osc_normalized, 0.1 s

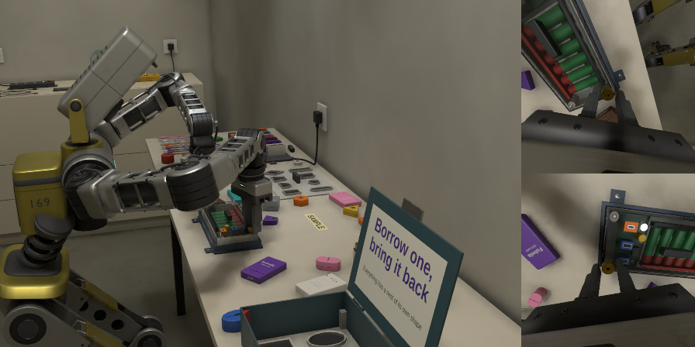R 416 -207 855, 0 0 -100, -32 95 0, 28. L 339 3 856, 0 0 -100, -79 62 0, 29. Base. Camera 75 -1560 1430, 25 92 -30, 96 -27 -3

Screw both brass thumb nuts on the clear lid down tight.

[0.000, 0.000, 0.000, 0.001, 0.000, -0.163, 0.79, 0.000, 0.000, 0.000, 0.000, 0.000, -0.162, 0.79, 0.000, 0.000, 0.000]
